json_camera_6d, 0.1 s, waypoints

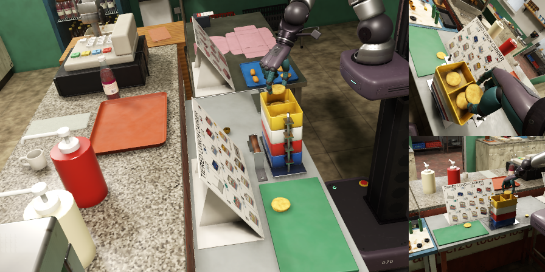R 242 -164 1260, 14 82 56, -78 44 -45, 33, tips 15 15 125, 15 80 125, 6 45 62, -10 42 56, -22 42 51. Base. Camera 872, -13 -82 -56
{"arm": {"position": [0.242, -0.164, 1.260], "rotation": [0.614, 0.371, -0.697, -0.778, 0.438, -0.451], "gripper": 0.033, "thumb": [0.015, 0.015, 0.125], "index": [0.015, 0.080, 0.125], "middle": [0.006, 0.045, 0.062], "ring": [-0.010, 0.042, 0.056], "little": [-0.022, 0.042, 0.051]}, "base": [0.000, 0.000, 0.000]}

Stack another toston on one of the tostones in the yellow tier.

{"arm": {"position": [0.245, -0.154, 1.274], "rotation": [0.620, 0.370, -0.692, -0.772, 0.441, -0.457], "gripper": 0.018, "thumb": [0.016, 0.027, 0.123], "index": [0.016, 0.068, 0.124], "middle": [0.006, 0.045, 0.062], "ring": [-0.010, 0.042, 0.057], "little": [-0.021, 0.041, 0.052]}, "base": [0.000, 0.000, -0.001]}
